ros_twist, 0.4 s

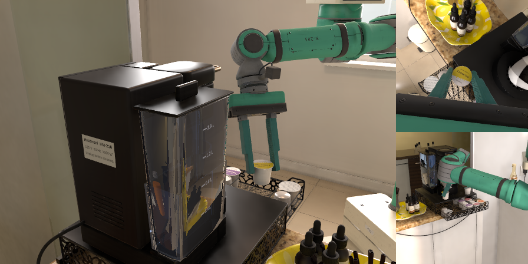R 559 556 142, -1 43 -90, 100 4 1, 49. Camera 843 1226 490, -19 -92 -35, -98 20 -1

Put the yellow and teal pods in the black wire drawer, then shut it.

twist: {linear: {x: -0.041, y: -0.076, z: -0.009}, angular: {x: 0.00, y: 0.01, z: 0.73}}
gripper: {position: 0.044}
